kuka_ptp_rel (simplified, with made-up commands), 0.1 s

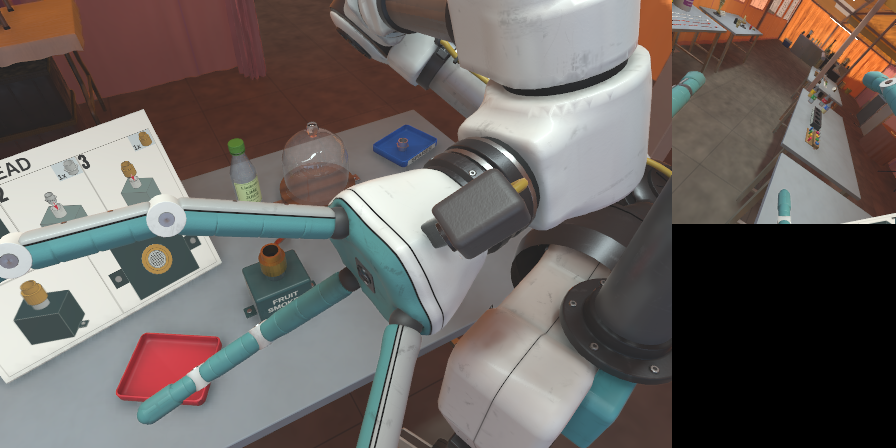R joints 114 -5 -45 131 -119 74 -22, 116 316 494, 17 97 -19, 99 -15 8, 175, tips 0 -94 200, 81 47 200, -81 47 200. Torso joints 366. Base. Camera 3 271 688, 53 -46 -71, -68 -73 -4

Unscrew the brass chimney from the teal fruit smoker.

PTP_REL {A1 1.34, A2 -0.96, A3 0.62, A4 -2.31, A5 4.10, A6 5.85, A7 8.33}
GRIP(153.9)
SET_thumb({thumb_x 0.0, thumb_y 1.1, thumb_z 0.1})
SET_index({index_x -1.9, index_y -0.8, index_z 0.2})
SET_middle({middle_x 1.9, middle_y -0.8, middle_z 0.2})
